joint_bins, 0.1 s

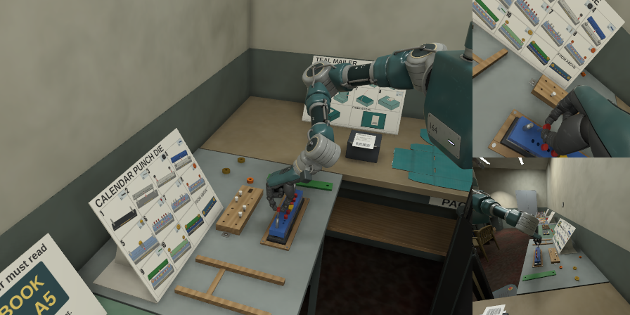R joints 60 52 -97 125 21 -88 111, 436 -159 900, 1 1 -100, 88 -47 0, 0, tips 15 35 124, 16 56 125, 7 44 64, -10 41 57, -22 41 52. Torso joints 792. Base. Camera 676 831 1632, -10 -87 -49, -99 12 0

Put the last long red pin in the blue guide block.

126 128 127 129 126 126 130 0 128 128 128 128 128 128 128 128 128 128 128 128 128 128 128 128 128 128 128
